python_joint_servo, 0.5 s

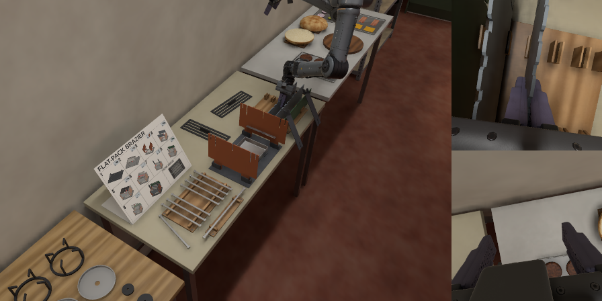R joints -19 -7 25 132 9 -89 -5, 336 -417 344, 34 -20 -92, -50 -87 0, 94. L joints 5 31 -69 91 3 -76 -53, 271 178 76, 19 29 -94, 87 -50 3, 7. Torso joints 772. Base. Camera 461 1922 1389, 5 -72 -69, -100 -6 0
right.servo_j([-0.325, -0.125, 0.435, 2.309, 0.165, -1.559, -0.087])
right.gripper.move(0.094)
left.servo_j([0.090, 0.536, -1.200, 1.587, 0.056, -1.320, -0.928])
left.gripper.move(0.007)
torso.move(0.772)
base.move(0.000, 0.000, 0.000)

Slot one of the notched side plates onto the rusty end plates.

right.servo_j([-0.325, -0.124, 0.435, 2.308, 0.165, -1.559, -0.086])
left.servo_j([0.020, 0.625, -1.068, 1.897, -0.001, -1.523, -0.967])
left.gripper.move(0.000)
